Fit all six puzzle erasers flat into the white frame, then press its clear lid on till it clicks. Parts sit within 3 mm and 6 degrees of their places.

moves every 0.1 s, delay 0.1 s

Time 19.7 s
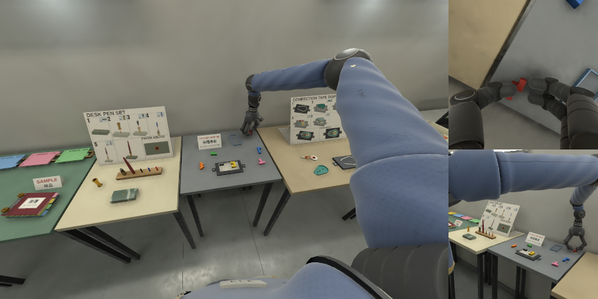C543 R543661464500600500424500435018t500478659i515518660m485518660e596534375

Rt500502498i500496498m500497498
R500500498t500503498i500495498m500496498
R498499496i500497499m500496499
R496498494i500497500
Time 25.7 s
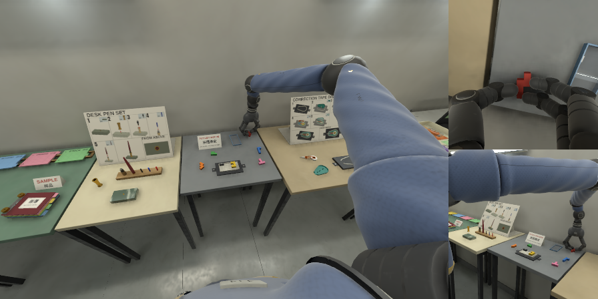C543 R541662465500600500407500463012t500480659i515520660m485509660e596538376

R497486494500497500500e500493499
R492478485500493500500e503484497
R487474475500488500500t500505498i500495498m500497499
R482476464500482500500
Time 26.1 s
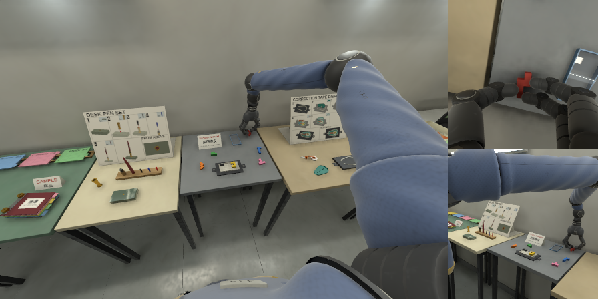C543 R540658462500600500409500459011t500480659i515520660m485508660e597534374

R477481456500478500500t500506497i500494498m500496498
R475486451499475500500
R475490450499475500500
R474494450499475500500e504489496
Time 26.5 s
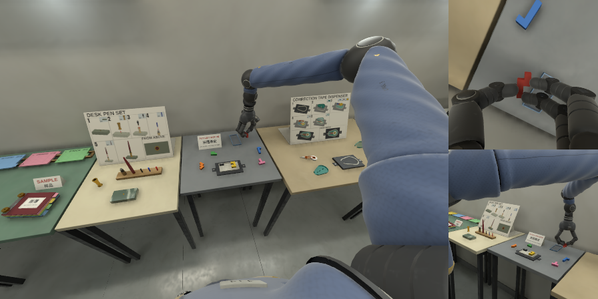C543 R530650442500600501429501430011t500480659i515520661m485508660e606524370

R474496450499475500500e501489497
R473497450499474500500e499490498
R475499450499474500500
R474500450499474500500
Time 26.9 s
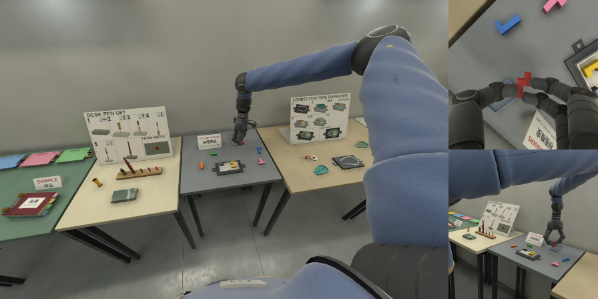C543 R521649424500600501455501411011t500480659i515520661m485508660e606520369

R475501451499475500500
R474503450499475500500e490496503
R475504451499475500500e489495503
R479504459499479500500
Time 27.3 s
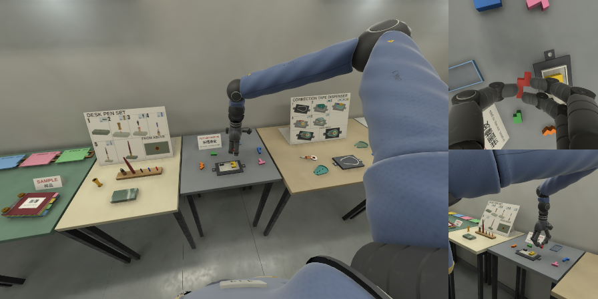C543 R511650403500600501491501400011t500480659i515520661m485508660e604517369

R484505468499484500500
R489505479499490500500
R493504487499494500500
hold
